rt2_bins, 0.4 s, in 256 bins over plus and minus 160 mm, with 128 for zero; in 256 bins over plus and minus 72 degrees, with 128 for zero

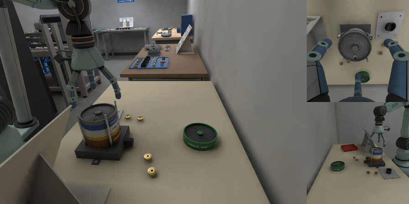R 291 65 202, -1 1 -100, 59 80 0, 135, tips 0 -76 146, 66 38 147, -65 38 147. Base. Camera 500 -430 431, -4 88 -47, 100 2 -5

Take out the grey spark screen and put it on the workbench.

0 129 122 86 128 128 128 61 128 139 128 118 122 128 138 122 128 128 128 128
